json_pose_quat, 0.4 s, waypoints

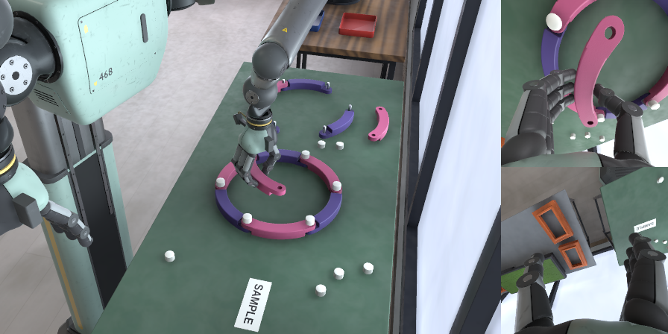R 399 -468 439, 0 0 -100, 0 100 0, 126, tips 0 -75 145, 23 74 147, 0 74 147, -23 74 147. L 334 186 101, -1 -1 -100, 46 89 -1, 25, tips 0 21 144, 23 -20 146, 0 -22 146, -23 -21 146. Base. Camera 849 -692 934, -41 67 -62, 85 52 1
{"right": {"position": [0.399, -0.468, 0.439], "rotation": [0.001, 0.000, -1.000, -0.002], "gripper": 0.126, "thumb": [0.000, -0.075, 0.145], "index": [0.023, 0.074, 0.147], "middle": [0.000, 0.074, 0.147], "ring": [-0.023, 0.074, 0.147]}, "left": {"position": [0.334, 0.186, 0.101], "rotation": [0.001, -0.239, -0.971, 0.008], "gripper": 0.025, "thumb": [0.000, 0.021, 0.144], "index": [0.023, -0.020, 0.146], "middle": [0.000, -0.022, 0.146], "ring": [-0.023, -0.021, 0.146]}, "base": [0.000, 0.000, 0.000]}

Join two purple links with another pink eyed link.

{"right": {"position": [0.398, -0.467, 0.440], "rotation": [0.001, 0.000, -1.000, -0.001]}, "left": {"position": [0.314, 0.329, 0.097], "rotation": [0.000, -0.040, -0.999, 0.010], "gripper": 0.011, "thumb": [0.000, 0.007, 0.139], "index": [0.023, -0.013, 0.144], "middle": [0.000, -0.012, 0.144], "ring": [-0.023, -0.013, 0.144]}}
